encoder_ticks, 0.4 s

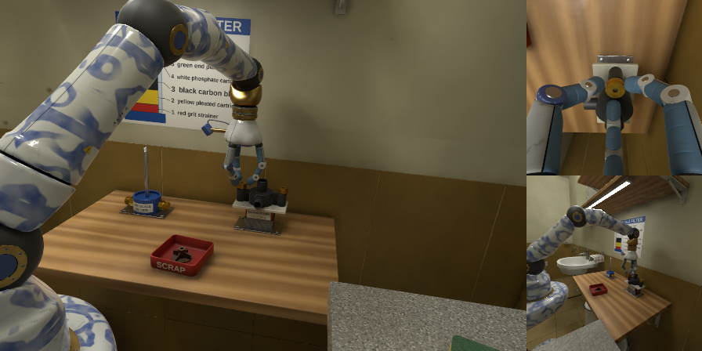R joints 41 38 17 70 -11 73 17, 533 -284 125, 0 0 -100, 76 -65 0, 27, tips 0 -21 147, 19 11 146, -18 10 147. Torso joints 454. Base. Camera -298 -274 414, 95 -7 -32, -5 -100 7
2513,2484,2243,2846,1920,2881,2238,27,0,-21,147,19,11,146,-18,10,147,454,0,0,2048

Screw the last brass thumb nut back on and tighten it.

2588,2509,2377,2843,1830,2896,1718,27,0,-21,147,19,11,146,-19,11,147,455,0,0,2048
